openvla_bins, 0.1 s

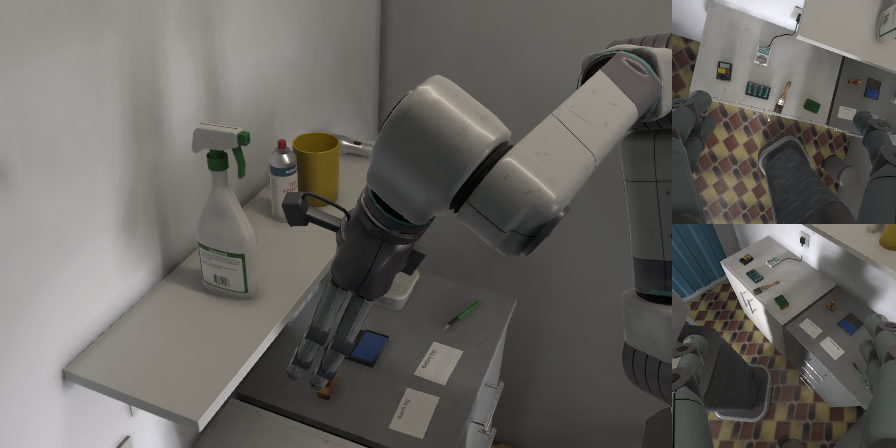R 583 -201 1223, -71 70 2, -45 -48 76, 126, tips 0 -75 146, 12 74 147, -12 74 147. L -7 85 678, -35 61 71, 24 -68 70, 118, tips 0 68 146, 12 -67 147, -12 -67 147. Camera 753, -1 -84 -54

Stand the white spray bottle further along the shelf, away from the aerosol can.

128 128 128 128 128 128 255 128 128 128 128 128 128 128 128 128 123 118 139 126 130 128 203 128 126 128 128 132 128 128 132 128
